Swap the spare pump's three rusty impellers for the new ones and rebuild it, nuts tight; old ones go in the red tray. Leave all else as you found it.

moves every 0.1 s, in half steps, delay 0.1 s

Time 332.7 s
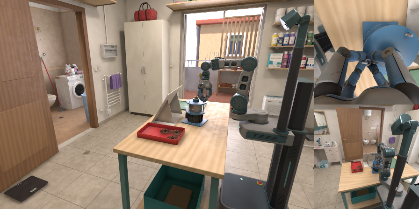C518 R591597588500600500479500598010t500485655i514500655m500514654r486500655e653526551

R500510500
R500512500
hold
hold
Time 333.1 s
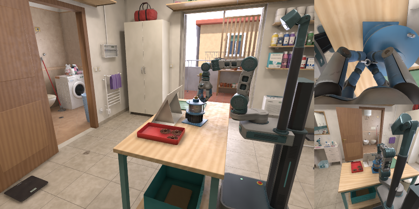C518 R592599587499600500479500598010t500485655i514500655m500514654r486500655e654526551

hold
R500500500m499498499
Rm499498499
Rm499498499
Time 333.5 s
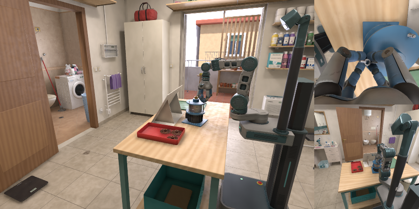C518 R592599587499600500479500598010t500485655i514500654m500514654r486500655e654526551

Rm499498499
R500500500m499498499
Rm499498499
Rm499498499
Rm499498499r508500496
Rt500501499i495500497m499499499r505500497
Rt500501500i499500499m500499500r502500499
Rt500499500i501500500m500501500r499500500
R498500502t500498500i501500500m500502500r498500500
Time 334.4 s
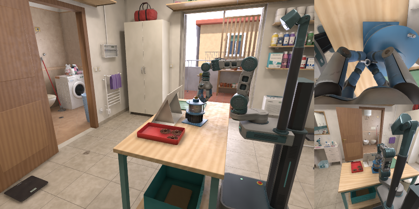C518 R592599587500600500479500598010t500485655i514500655m500514654r486500655e654526551

Rm500501500r499500500
R498498500
R500492500
R500488500
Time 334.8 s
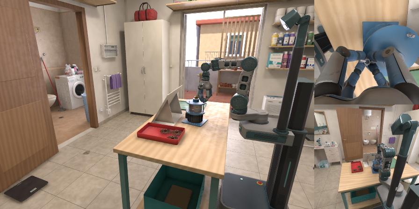C518 R591598588500600500479500598014t500483655i515500655m500516654r484500655e653526551

R500486500
R500484500
R500482502t500501500
R500482500
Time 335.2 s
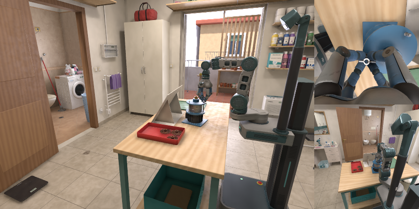C518 R591595588499600500479500598014t500483655i515500655m500516654r485500655e654526551

R500484500
R500490500
hold
hold
